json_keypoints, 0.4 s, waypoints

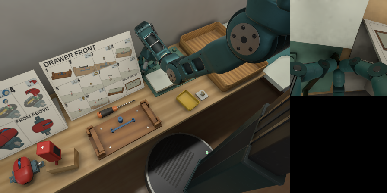R 465 -170 50, 14 24 -96, 64 71 28, 5, tips 0 -12 150, 8 5 149, -9 5 149. Base. Camera 103 384 831, 28 -45 -85, -82 -57 3
{"arm": {"points": [447.9, -198.7, 164.7, 457.1, -178.4, 46.2, 473.0, -160.9, 53.0], "thumb": [0.0, -12.1, 150.0], "index": [8.5, 4.9, 148.8], "middle": [-8.5, 4.9, 148.8]}, "base": [0.0, 0.0, 0.000]}

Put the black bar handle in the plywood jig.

{"arm": {"points": [450.2, -196.3, 144.7, 454.8, -181.1, 24.3, 478.6, -154.3, 34.3], "thumb": [0.0, -17.0, 152.2], "index": [14.7, 8.9, 152.4], "middle": [-14.7, 8.9, 152.4]}, "base": [0.1, 0.0, 0.001]}
